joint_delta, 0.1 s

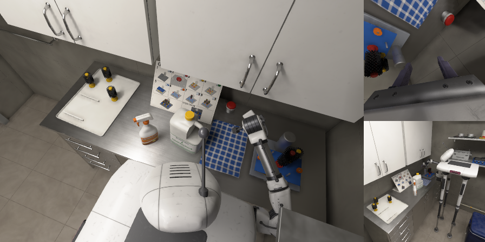R joints 90 100 -60 124 81 -84 77, 688 -203 290, 64 -20 -74, 55 79 26, 66. Torso joints 677. Base. Camera 64 -28 1124, 51 16 -85, 35 -94 3

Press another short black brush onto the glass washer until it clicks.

R489521531495486506536500
